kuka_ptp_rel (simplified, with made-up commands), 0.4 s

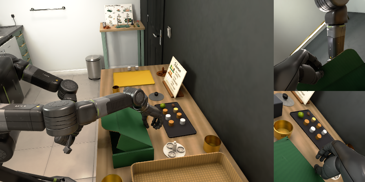R joints 97 27 -108 60 -90 48 -157, 667 -187 81, -8 -2 -100, 97 22 -8, 15, tips 14 34 123, 21 64 125, 4 65 125, -13 65 122, -27 67 110. L joints 63 -12 -106 79 -69 -102 96, 450 -184 208, 99 -6 12, 13 1 -99, 0, tips 14 -42 123, 20 -55 125, 3 -55 126, -13 -57 122, -29 -55 111. Torso joints 317. Base. Camera 428 -911 731, 21 83 -51, 97 -26 -3

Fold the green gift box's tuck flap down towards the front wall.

R: PTP_REL {A1 -0.08, A2 -0.03, A3 0.03, A4 -0.15, A5 0.07, A6 -0.02, A7 -0.14}
R: GRIP(23.8)
R: SET_thumb({thumb_x 1.1, thumb_y -4.0, thumb_z 1.8})
L: PTP_REL {A1 -4.49, A2 -0.94, A3 2.63, A4 -9.34, A5 -8.15, A6 3.13, A7 6.12}
L: SET_middle({middle_x 0.6, middle_y 1.2, middle_z -1.3})
L: SET_ring({ring_x 0.2, ring_y 1.0, ring_z -0.5})
